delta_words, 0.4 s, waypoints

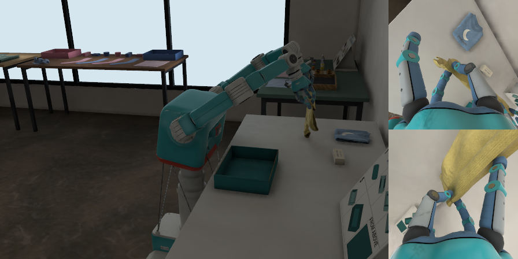R 499 531 1685, 47 87 -15, 84 -50 -23, 2, tips 0 -8 122, 85 0 118, 0 7 122, -85 0 117. L 577 530 1968, 47 87 -13, 84 -49 -24, 0, tips 0 5 123, 75 0 122, 0 -8 123, -75 0 122. Base. Camera 781, -1 35 94, 100 4 0

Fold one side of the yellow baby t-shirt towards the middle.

R left 37 down 30 away 10 tipaway 1 tipleft 2 close 2t500520485i500500500m500471476r500500500 L left 37 down 31 away 11 tipleft 1 open 1t500477483i501500500m500530476r500500500 B500500500
